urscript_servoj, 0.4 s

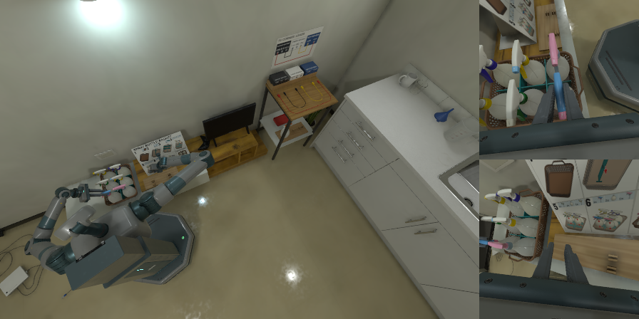R joints 49 83 -80 132 -120 32 74, 461 -309 173, 42 47 -78, -17 -80 -58, 24. L joints 47 37 -55 109 -96 79 -44, 515 67 176, -13 -56 -82, -98 21 0, 19. Torso joints 396. Base. Camera -425 -447 1708, 32 -30 -90, -61 -79 4
servoj([0.8549, 1.4498, -1.3897, 2.3025, -2.0899, 0.5652, 1.2859]) # right
rq_move(207) # right
servoj([0.8229, 0.6459, -0.9615, 1.9061, -1.6713, 1.3847, -0.7640]) # left
rq_move(217) # left
set_torso([0.396])
set_base([0.000, 0.000, 0.0000])

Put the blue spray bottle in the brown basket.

servoj([0.8220, 0.6453, -0.9639, 1.9036, -1.6744, 1.3861, -0.7639]) # left
rq_move(163) # left
set_base([0.000, 0.000, -0.0001])
